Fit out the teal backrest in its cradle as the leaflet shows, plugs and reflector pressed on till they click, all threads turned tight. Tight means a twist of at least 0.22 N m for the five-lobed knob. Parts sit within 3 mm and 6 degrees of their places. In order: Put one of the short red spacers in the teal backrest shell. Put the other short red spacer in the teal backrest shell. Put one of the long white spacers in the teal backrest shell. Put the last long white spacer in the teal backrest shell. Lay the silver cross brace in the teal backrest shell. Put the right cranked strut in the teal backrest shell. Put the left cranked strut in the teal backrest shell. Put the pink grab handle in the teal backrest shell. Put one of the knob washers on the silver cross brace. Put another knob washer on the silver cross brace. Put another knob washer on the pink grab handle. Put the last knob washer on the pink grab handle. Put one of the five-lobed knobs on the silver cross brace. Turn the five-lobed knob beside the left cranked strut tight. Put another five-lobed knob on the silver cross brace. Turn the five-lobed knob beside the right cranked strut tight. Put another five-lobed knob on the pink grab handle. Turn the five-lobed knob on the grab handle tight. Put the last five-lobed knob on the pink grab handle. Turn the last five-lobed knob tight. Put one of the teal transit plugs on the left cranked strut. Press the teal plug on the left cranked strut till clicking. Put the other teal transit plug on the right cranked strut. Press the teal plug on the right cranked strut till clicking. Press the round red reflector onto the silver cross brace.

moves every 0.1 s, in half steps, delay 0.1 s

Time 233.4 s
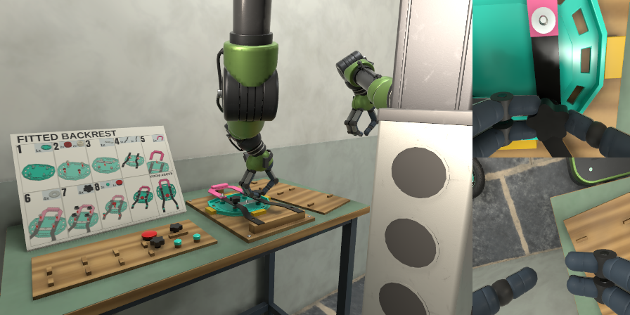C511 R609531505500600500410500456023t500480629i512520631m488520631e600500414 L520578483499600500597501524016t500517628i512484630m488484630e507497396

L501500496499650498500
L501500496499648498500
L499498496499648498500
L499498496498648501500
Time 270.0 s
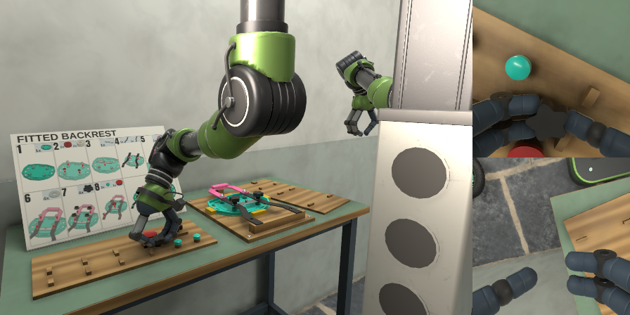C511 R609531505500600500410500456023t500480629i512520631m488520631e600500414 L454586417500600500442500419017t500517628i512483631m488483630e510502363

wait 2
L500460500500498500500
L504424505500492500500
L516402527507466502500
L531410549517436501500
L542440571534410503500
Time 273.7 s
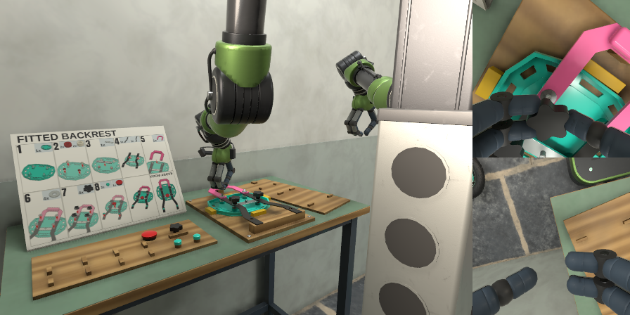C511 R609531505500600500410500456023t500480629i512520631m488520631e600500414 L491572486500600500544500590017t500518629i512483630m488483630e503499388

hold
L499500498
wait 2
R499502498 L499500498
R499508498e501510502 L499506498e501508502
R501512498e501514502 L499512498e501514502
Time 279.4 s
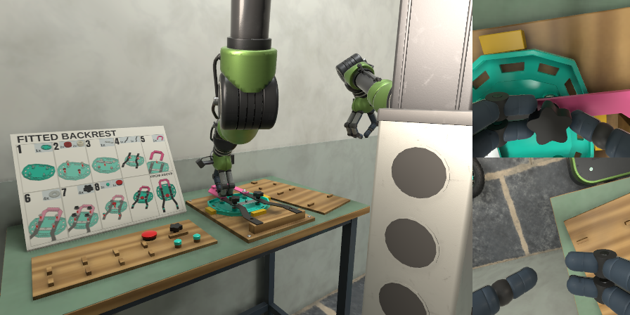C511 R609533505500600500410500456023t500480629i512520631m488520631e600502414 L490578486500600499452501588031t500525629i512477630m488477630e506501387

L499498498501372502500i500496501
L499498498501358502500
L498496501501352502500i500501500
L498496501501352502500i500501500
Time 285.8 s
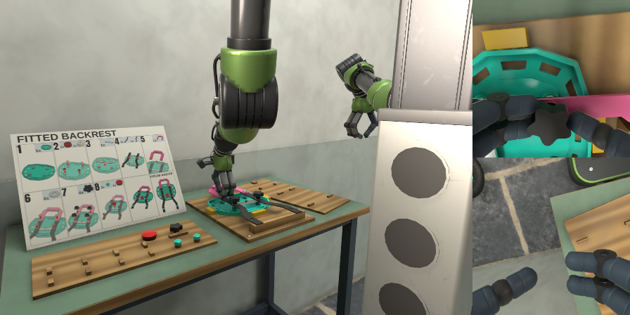C511 R609533505500600500410500456023t500480629i512520631m488520631e600502414 L490578486500600500469500595025t500522628i512480630m488479630e505501386

L501498498500508500500t500503500i500498500m500498500
L501498498500488500500t500504500i500497500m500497500
L501498498500456500500i500497500m500497500
L499498498500426500500t500501500i500496500m500497500
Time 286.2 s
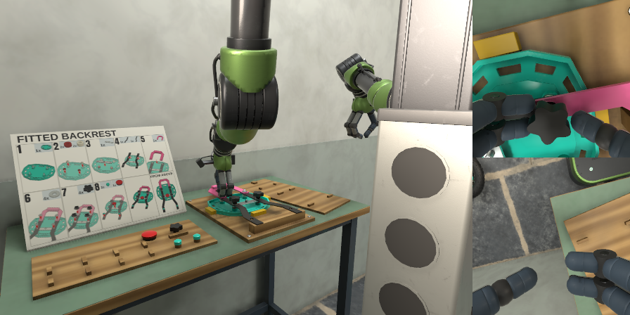C511 R609533505500600500410500456023t500480629i512520631m488520631e600502414 L490578486500600500466500594032t500526629i512477630m488476631e506501386

L499500498500398500500t500501500
L498498499500378500500t500501501
L499500498501362502500i500499500m500499500
L498496501501354502500
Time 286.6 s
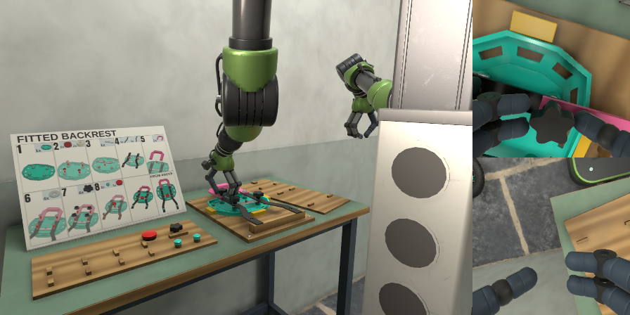C511 R609533505500600500410500456023t500480629i512520631m488520631e600502414 L490578486501600499416501554036t500527629i512474630m488474631e507500393

L499498498501352502500
L499496498501352502500
L499498496499352502500
L499496496498352501500
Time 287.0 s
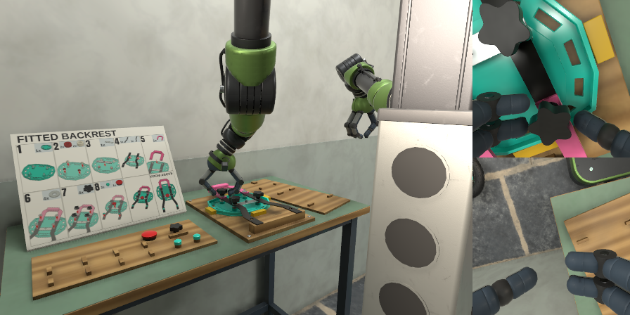C511 R609533505500600500410500456023t500480629i512520631m488520631e600502414 L490578486500600501404501472036t500528630i512474630m488474631e507493409

L499498496498352501500
L501496496500352500500
L501496496500352500500
L500496494499352498500
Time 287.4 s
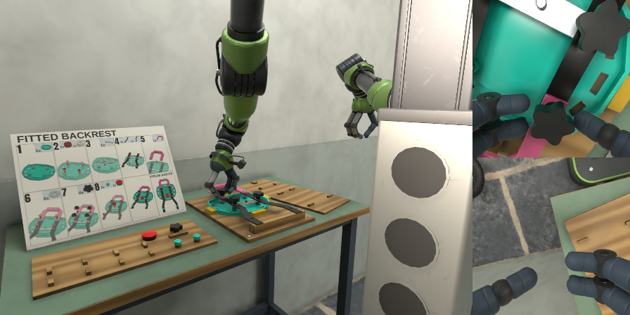C511 R609533505500600500410500456023t500480629i512520631m488520631e600502414 L490578486499600501459501409036t500528630i512474630m488474631e504484424

L498498494499352498500
L499498496499350498500
L499498496499350498500
L501498498499352498500
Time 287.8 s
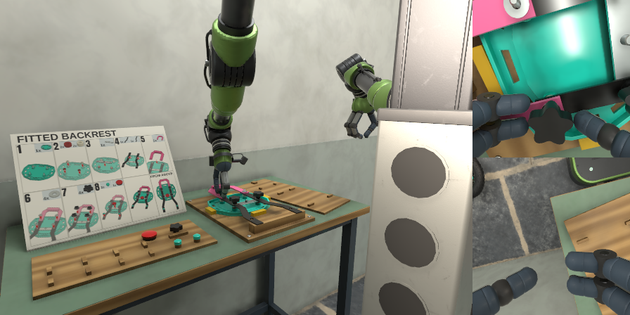C511 R609533505500600500410500456023t500480629i512520631m488520631e600502414 L490578486499600501543501410036t500528630i512474630m488474631e497481426

L501498496499352498500
L501498496500352500500
L501498496502352499500
L501498498502352499500
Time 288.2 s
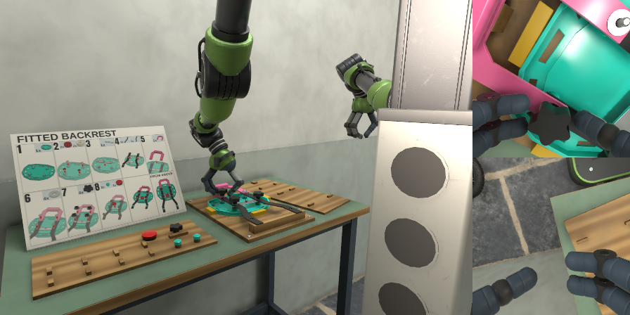C511 R609533505500600500410500456023t500480629i512520631m488520631e600502414 L490578486499600500599501484036t500528630i512474630m488474631e495490413

L501498498502352499500
L501498498502352499500
L501500498502352499500
L502500499502352501500
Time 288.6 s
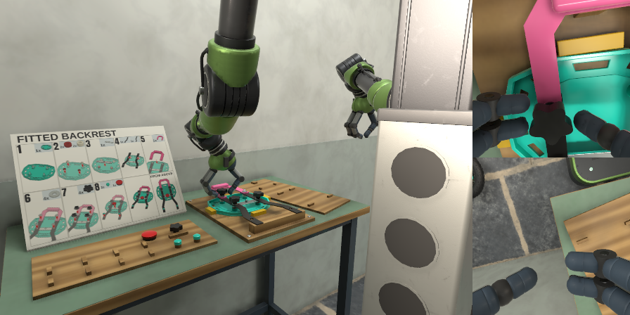C511 R609533505500600500410500456023t500480629i512520631m488520631e600502414 L490578486500600499583501555036t500528630i512474630m488474631e499498397

L500500500502356501500t500495500i500505500m500505500
L500498500504368501500
L501498502505380503500t500495500m500505500
L501498502504410501500t500500499i500505500m500505500
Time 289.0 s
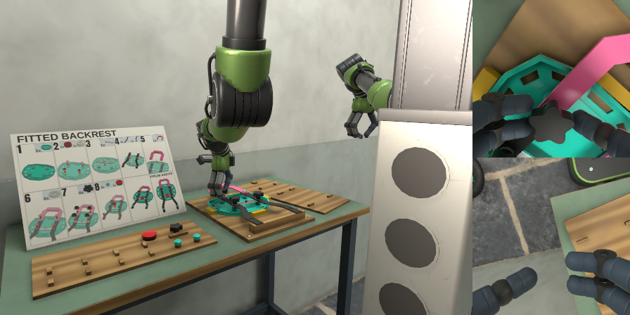C511 R609533505500600500410500456023t500480629i512520631m488520631e600502414 L490578486500600499519501598029t500524630i512478630m488478631e503501387

L501498502502448501500i500499500m500505500
L501496502502478499500t500497498i500502499m500501499
Lt500492497i500504498m500504498
Lt500488495i500508497m500507496
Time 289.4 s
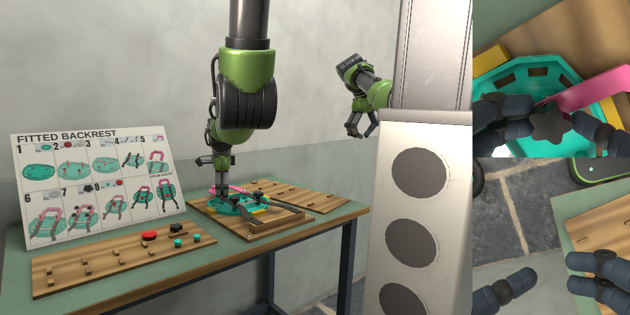C511 R609533505500600500410500456023t500480629i512520631m488520631e600502414 L490578486500600500496500600027t500523629i512478630m488479631e504501386

Lt500491496i500507497
Lt500494498i500506498m500506497
hold
L501498498500522500500
L501498496500556500500t500493497i500507497m500507497
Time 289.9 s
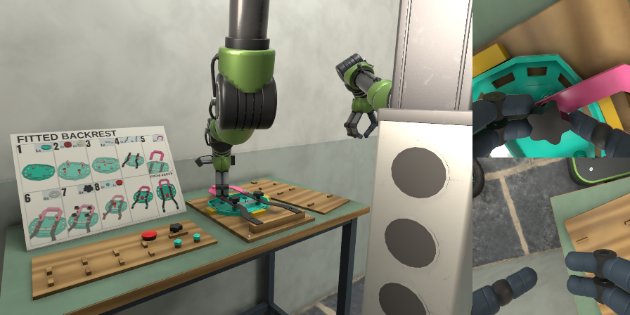C511 R609533505500600500410500456023t500480629i512520631m488520631e600502414 L490578487500600500496500600026t500522629i512478631m488479631e504501386

L501498496500590500500t500494497i500506497m500506497
L501498496500616500500
L501498498500634500500t500493497i500507497m500506497
L501496498500644500500t500494498i500506498
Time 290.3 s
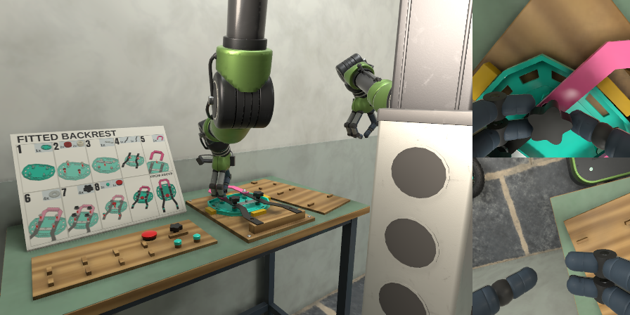C511 R609533505500600500410500456023t500480629i512520631m488520631e600502414 L490578486499600499554501584026t500522629i512478630m488480630e502500391

L501496498501650498500
L501496498499650498500t500493497
L501496498499650498500i500506497
L501496498499650498500t500492497i500507497
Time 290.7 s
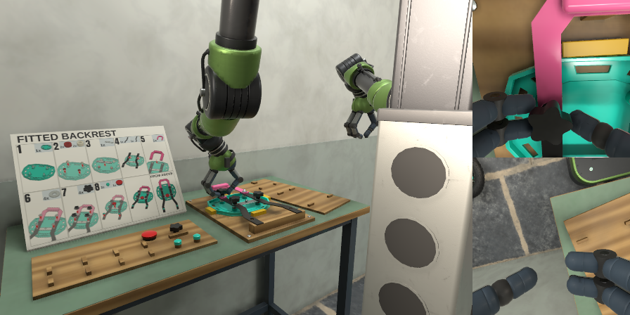C511 R609533505500600500410500456023t500480629i512520631m488520631e600502414 L490578486499600500597501524026t500522629i512478630m488480630e497495405

L501496498499650498500t500491496i500508496m500507496
L499496496498650501500m500508496
L499496496498650501500
L499496496499650502500
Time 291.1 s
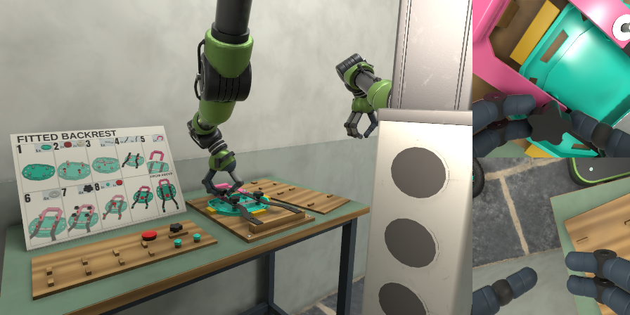C511 R609533505500600500410500456023t500480629i512520631m488520631e600502414 L490578486500600501581501442025t500522629i512479630m488480630e495485421

L499494496499650502500
L499496496499650502500
L498496499499650502500
L498496499499652502500
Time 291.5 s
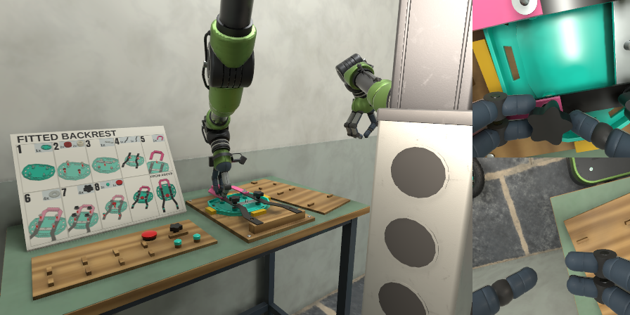C511 R609533505500600500410500456023t500480629i512520631m488520631e600502414 L490578486501600501508501400025t500522629i512479630m488480630e500481427

L498496499501652502500
L498496501501652502500
L498496501501650502500
L498496501503650503500
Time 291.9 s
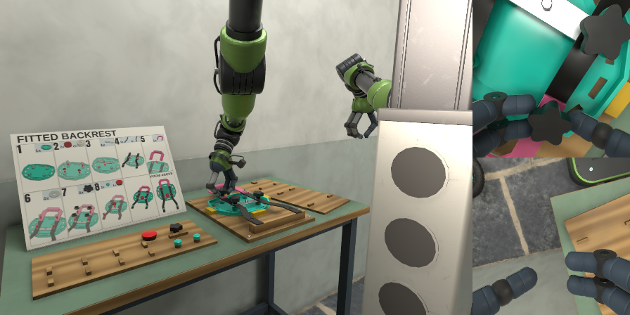C511 R609533505500600500410500456023t500480629i512520631m488520631e600502414 L490578486502600499429501429025t500522629i512479630m488480630e506488418

L500496500503652503500
L500496500502652501500
L500496500502652501500
L500496500504652501500
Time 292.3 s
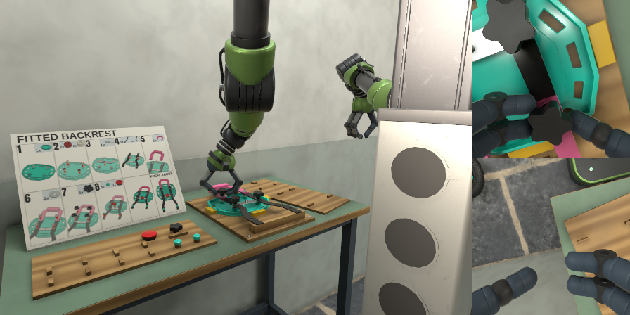C511 R609533505500600500410500456023t500480629i512520631m488520631e600502414 L490578486501600498400501508025t500522629i512479630m488480630e507497401

L502496499504650501500
L502496499504640501500
L502496499504626501500
L502496501506606498500t500494498i500506498m500505498
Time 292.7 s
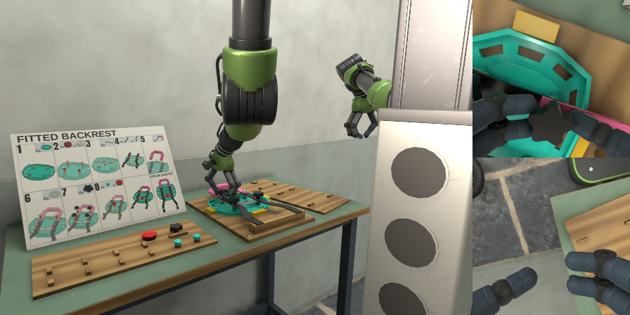C511 R609533505500600500410500456023t500480629i512520631m488520631e600502414 L490578486500600497440502580025t500522629i512479630m488480630e506501389

L502496501506568498500t500498499i500502499m500502499
L502496499t500501500i500499500m500499500
L500496500504504501500t500502500i500498500m500498500
L499496498502486499500t500503500i500497500m500497500
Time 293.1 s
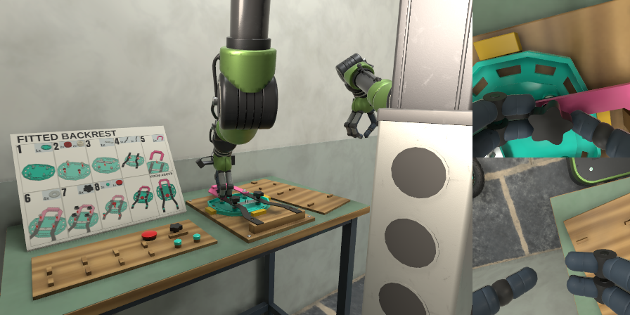C511 R609533505500600500410500456023t500480629i512520631m488520631e600502414 L490578486500600499474500596028t500524629i512478630m488479631e505501386

L499498498500454500500t500503500i500497500m500497500
L499498498500424500500
L499498498500396500500m500497500
L500498500501376502500i500499500
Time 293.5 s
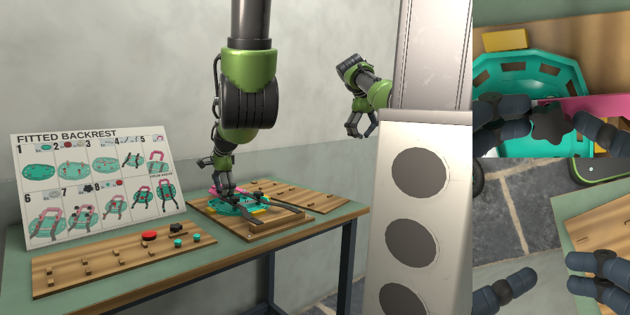C511 R609533505500600500410500456023t500480629i512520631m488520631e600502414 L490578486500600499448501585034t500527629i512475630m488476631e506501388

L500498500501360502500
L498496501501354504500
L498496501501352504500
L499498498501352502500
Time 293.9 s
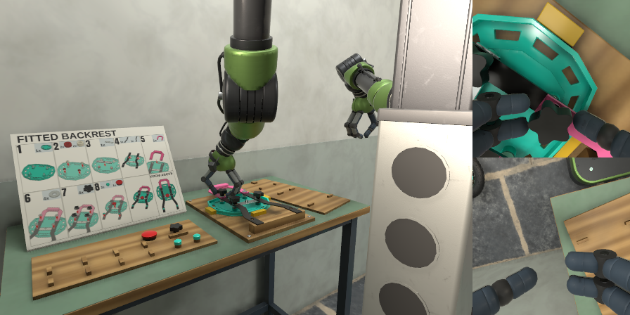C511 R609533505500600500410500456023t500480629i512520631m488520631e600502414 L490578486501600500403501523036t500527629i512474631m488474631e508497401

L499498498500350500500
L499498496500350500500
L499496496498352501500
L500496494498352501500
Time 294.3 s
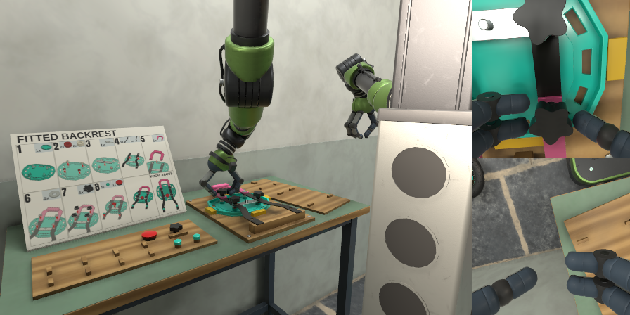C511 R609533505500600500410500456023t500480629i512520631m488520631e600502414 L490578486500600501419501441036t500527629i512474631m488474631e506488418

L500496494499352498500
L500498494499352498500
L501498496499352498500
L499496496500352500500
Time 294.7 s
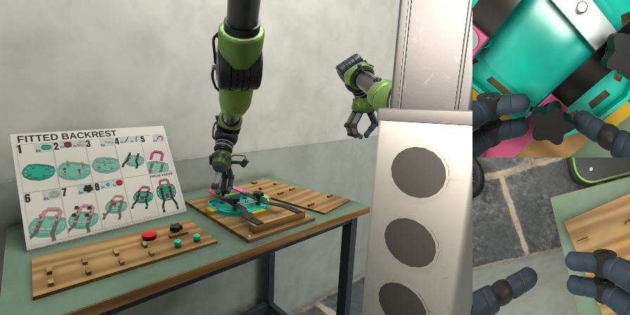C511 R609533505500600500410500456023t500480629i512520631m488520631e600502414 L490578486500600501503501400036t500527629i512474631m488474631e500480428

L499496496500352500500
L499498496500352500500
L501498496501352498500
L501498498501352498500
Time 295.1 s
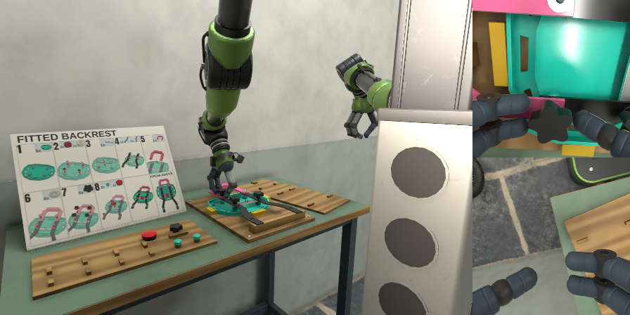C511 R609533505500600500410500456023t500480629i512520631m488520631e600502414 L490578486499600500570501429036t500527629i512474631m488474631e495485421

L501498498501352498500
L501500498502352499500
L501500498502352499500
L501500498502352499500
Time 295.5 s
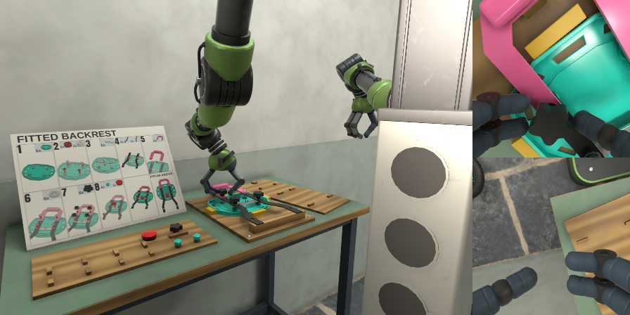C511 R609533505500600500410500456023t500480629i512520631m488520631e600502414 L490578486499600499600501507036t500527629i512474631m488474631e497495405

L501498498502352499500
L501498498502352501500
L500498500502358501500t500495500i500505500m500505500
L500498500502370501500
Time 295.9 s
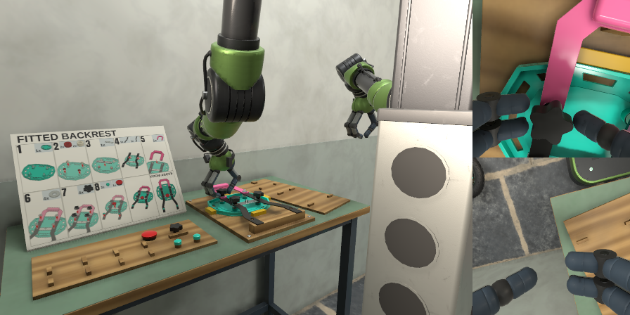C511 R609533505500600500410500456023t500480629i512520631m488520631e600502414 L490578486500600498560501580036t500527629i512474631m488474631e502500390

L501498502504382501500i500505500m500505500
L501498502504412501500t500502500i500505500m500505500
Li500505500m500505500
L501498502502480501500i500500501m500505500
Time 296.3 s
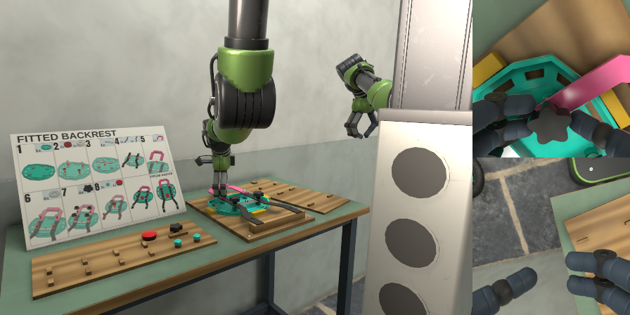C511 R609533505500600500410500456023t500480629i512520631m488520631e600502414 L490578486500600500500500600027t500524629i512480631m488480631e504501386

L502498499t500499500i500501500m500501500
Lt500494498i500504498m500503498
Lt500490496i500507497m500506497
Lt500490495i500508496m500508496
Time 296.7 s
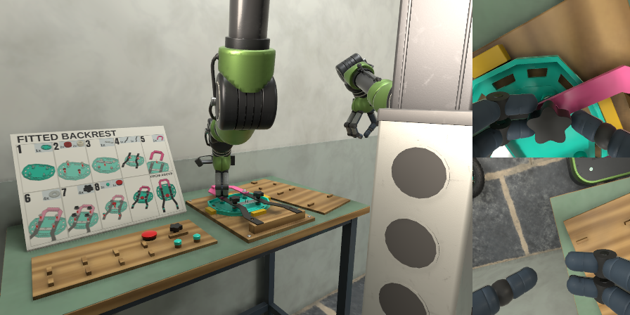C511 R609533505500600500410500456023t500480629i512520631m488520631e600502414 L490578486500600501496499600024t500523629i512481631m488482631e505501386

L502498499498512501500
L501498498498544501500t500495498i500506498m500507497
L502498499498576499500t500497500i500505499m500506498
L504498499499604498500
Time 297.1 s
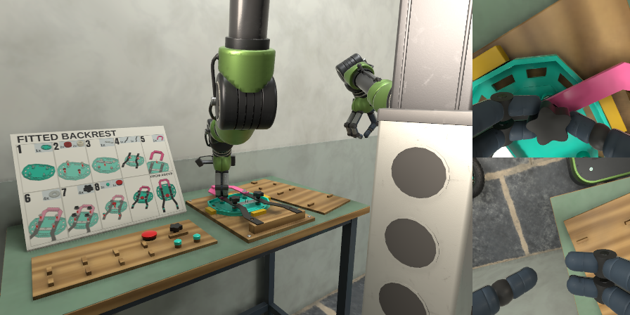C511 R609533505500600500410500456023t500480629i512520631m488520631e600502414 L490578486499600499508501600017t500519627i512484630m488484630e504501387

L504498499499624498500t500496499
L504498499501638498500t500494498i500506498m500507497
L504498499501646498500t500496499i500505498m500505498
L501498498501648498500
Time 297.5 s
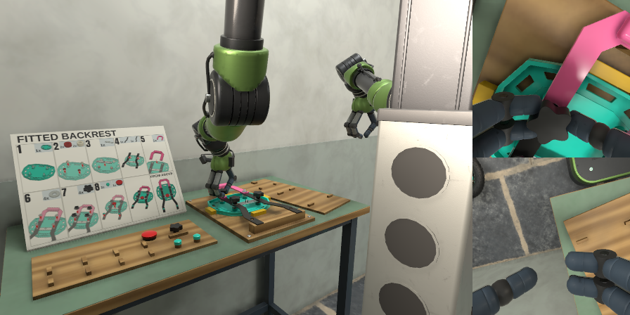C511 R609533505500600500410500456023t500480629i512520631m488520631e600502414 L490578486499600499578501562017t500519628i512484630m488484630e500499395

L501498498499650498500t500495498i500506497m500507496
L501498498499650498500t500494497i500507497
L501498498498650499500t500493497m500508496
L501498498498650501500
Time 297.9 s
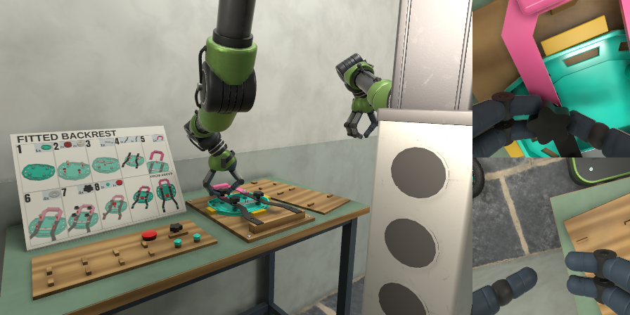C511 R609533505500600500410500456023t500480629i512520631m488520631e600502414 L490578486500600501600500491017t500518627i512484630m488485630e495491411

L501498498498650501500t500493497i500508497m500509496
L501498498498650501500
L499496496498650501500
L499496496499650502500
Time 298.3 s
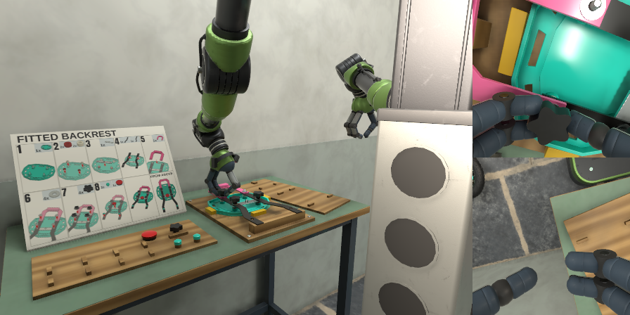C511 R609533505500600500410500456023t500480629i512520631m488520631e600502414 L490578486501600501549500413016t500519627i512485630m488485630e496481426

L499498496499650502500
L499498498499650502500
L499498498501652502500
L498498499501652502500
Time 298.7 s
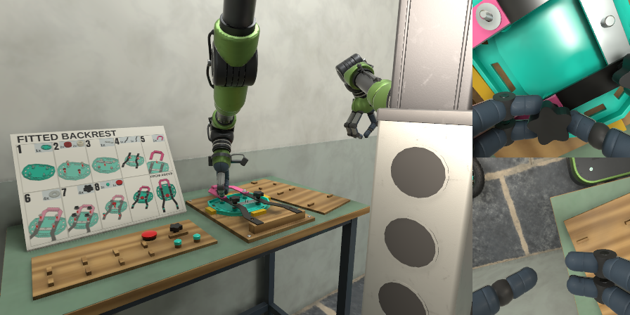C511 R609533505500600500410500456023t500480629i512520631m488520631e600502414 L490578486501600500476500403016t500519628i512485630m488485630e502482426

L498498499501652504500
L498498501501652504500
L498498501503652503500
L498498501502652501500
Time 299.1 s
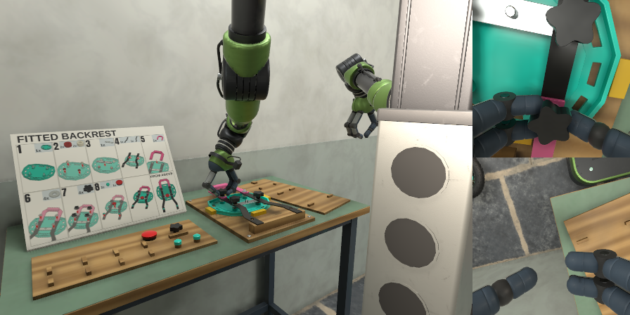C511 R609533505500600500410500456023t500480629i512520631m488520631e600502414 L490578486502600499410501456016t500519628i512485630m488486630e507492412

L498498501502652501500
L498498501502650501500
L500500500504648501500
L501498502504640501500t500495498i500505497m500506497
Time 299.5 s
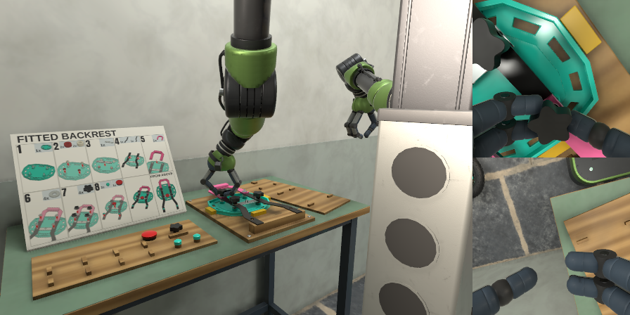C511 R609533505500600500410500456023t500480629i512520631m488520631e600502414 L490578486501600498413502549016t500519628i512485630m488486630e507499395

L501498502504628501500
L501498502502618501500t500494498i500506497
L501498502502590501500t500497499i500503499m500503498
Lt500500499i500501500m500501500
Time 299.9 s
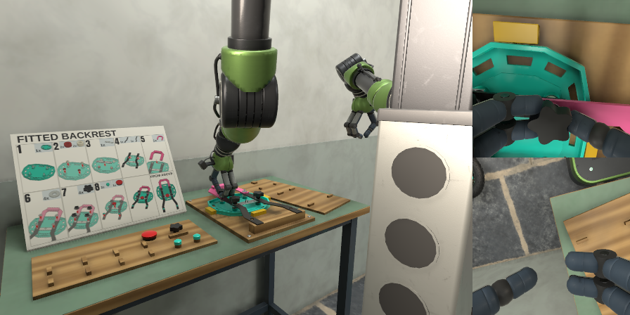C511 R609533505500600500410500456023t500480629i512520631m488520631e600502414 L490578486500600499459501591017t500519628i512485630m488485631e506501387

L502498499502518499500t500502500i500499500m500499500
L502500499500498500500t500503500i500498500m500498500
L501500498500474500500t500504500i500497499m500497499
L501500498498440501500t500508500i500490499m500490499
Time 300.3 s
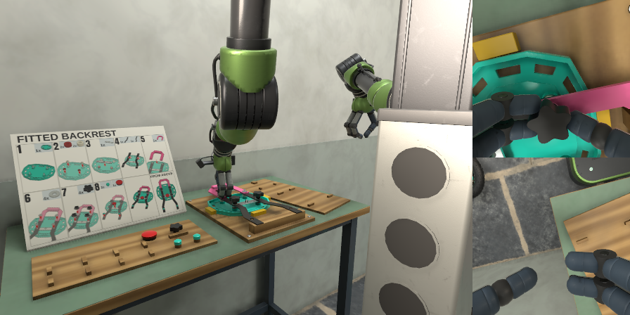C511 R609533505500600500410500456023t500480629i512520631m488520631e600502414 L490578486500600500472500596022t500522628i512483631m488483631e505501386

L499498498500408500500t500506501i500488500m500490500
L499498498500382500500t500503501i500489500m500493500
L498498499501368502500t500500501i500496500
L498498499501362504500i500501500
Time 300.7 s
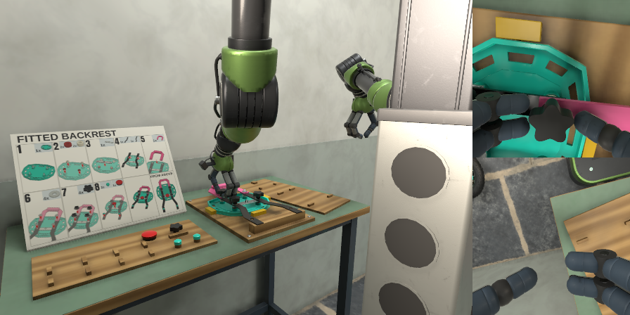C511 R609533505500600500410500456023t500480629i512520631m488520631e600502414 L490578486501600500428501569038t500528629i512472630m488474631e507500392

L498498499499360504500
L498498499499358502500
L498496499499358502500
L499496496499358502500
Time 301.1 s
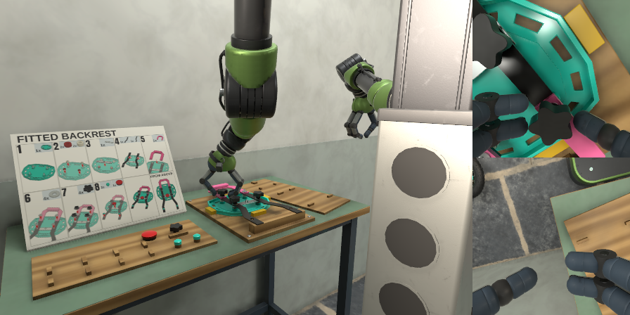C511 R609533505500600500410500456023t500480629i512520631m488520631e600502414 L490579486501600500400501495037t500527629i512473630m488473630e508494407

L498496494498358501500
L498496494500360500500
L499496496500360500500
L499498496500360500500
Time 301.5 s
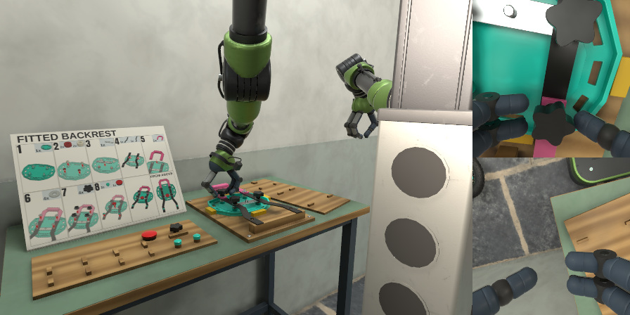C511 R609533505500600500410500456023t500480629i512520631m488520631e600502414 L490578486500600501443501418037t500527629i512473630m488473630e505485422

L501498496498358501500
L501498496498358499500
L499496496499358498500
L499496496500360500500
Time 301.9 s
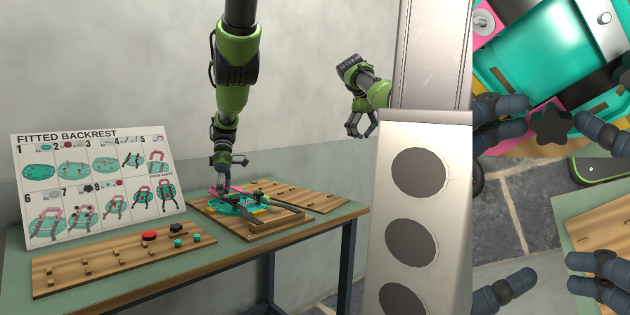C511 R609533505500600500410500456023t500480629i512520631m488520631e600502414 L490578486499600500512500401037t500527629i512473630m488473630e498479429

L501498496500360500500
L501498496500360500500
L501498496502360499500
L501498496502360499500
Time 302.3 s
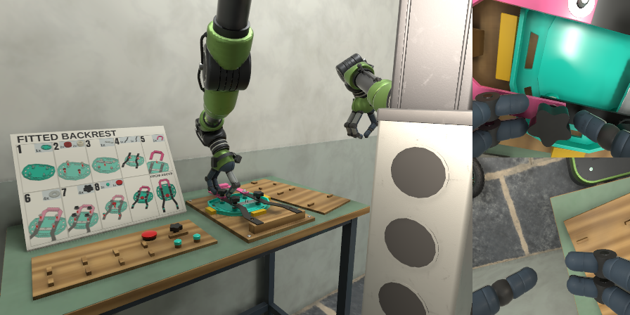C511 R609533505500600500410500456023t500480629i512520631m488520631e600502414 L490578486499600500586501449037t500527629i512473630m488473630e495487419

L501498498502360499500
L501498498502358499500
L501498498502358499500t500496500i500504500m500504500
L501500498502358499500m500505500
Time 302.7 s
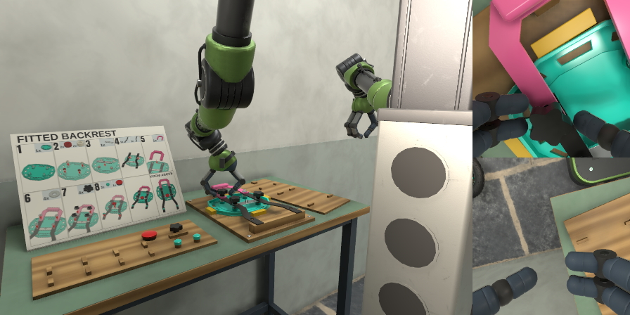C511 R609533505500600500410500456023t500480629i512520631m488520631e600502414 L490578486499600499598501518036t500527629i512473630m488473630e497496403

L502500499502366499500t500496500i500505500m500505500
L502498499504406499500t500496500i500505500m500505500
L502498499504450499500t500496500i500504500m500505500
Lt500496500i500499500m500505500
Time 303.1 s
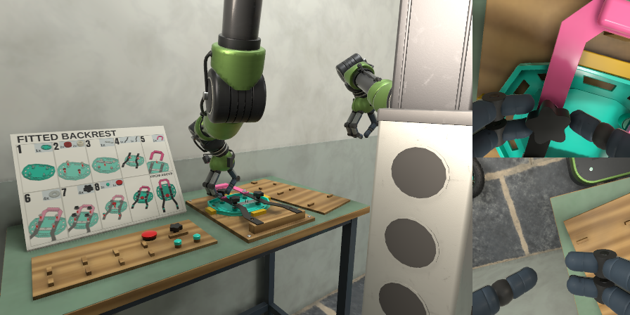C511 R609533505500600500410500456023t500480629i512520631m488520631e600502414 L490578486500600500564500577026t500522629i512478631m488479631e501500392

Lt500499499i500502499m500501499
Lt500495497i500505498m500503498
Lt500494496i500507497m500504497
L501498498499524502500t500491495i500509496m500507497
